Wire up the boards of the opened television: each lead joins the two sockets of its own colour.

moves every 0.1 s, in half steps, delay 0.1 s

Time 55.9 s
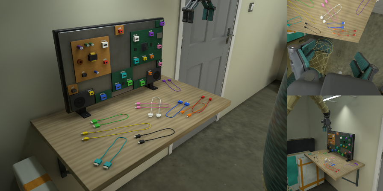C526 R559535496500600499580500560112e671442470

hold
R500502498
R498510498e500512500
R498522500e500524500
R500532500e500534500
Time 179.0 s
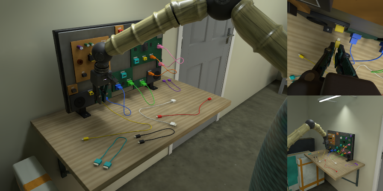C526 R451620481486598515574500568012e566512446

R490490503
R494494503
R496498504
R496500504
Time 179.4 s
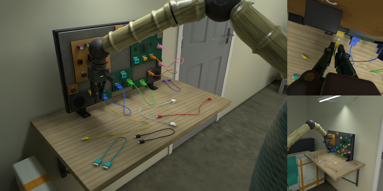C526 R449617482486598515574500568012e565513446

R494502505
R493500507
R491498509500500500500
R489498511
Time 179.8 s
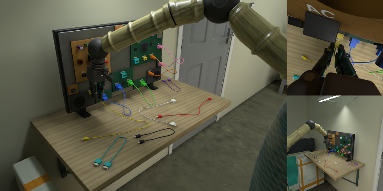C526 R448617483486598514574500568012e564515446

R487500515
R484500519
R484500519
R484500517
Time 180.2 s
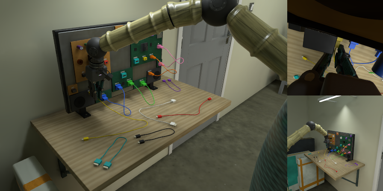C526 R446617484488598513574500568012e562517447

R487502515
R491502509
R498502504
R502502500
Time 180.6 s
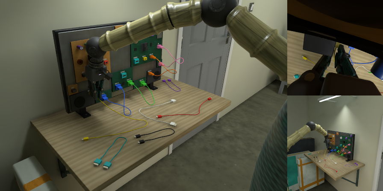C526 R446617484488598513573500568012e562518447

R504502496
hold
hold
R502500498
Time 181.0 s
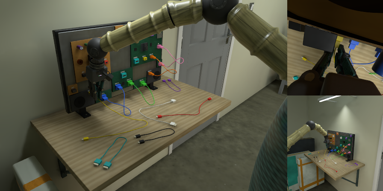C526 R446617484486598515573500568012e563515446

R500500500500500498511
R500500502
R500500502500500500500
R500500500
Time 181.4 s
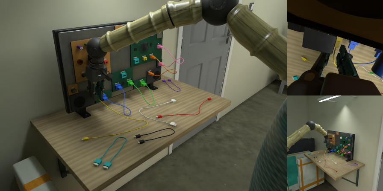C526 R446617484487598515573500568023e563516446

hold
hold
hold
R511480487
R527460472e529458492
